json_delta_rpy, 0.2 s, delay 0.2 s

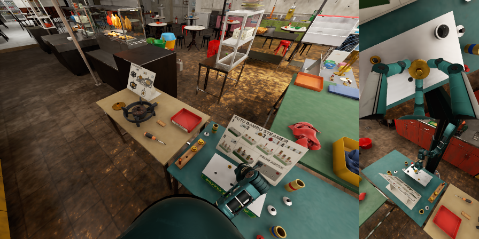R 338 -328 126, -2 -22 -98, -100 -1 2, 42, tips 0 -29 152, 25 14 152, -26 15 152. Base. Camera 110 4 843, 69 4 -72, 6 -100 0

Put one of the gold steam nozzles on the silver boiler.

{"arm": {"position": {"x": 1.5, "y": -0.6, "z": -0.3}, "rotation": {"roll": -6.4, "pitch": 4.8, "yaw": -0.9}, "grip": 0.19}}
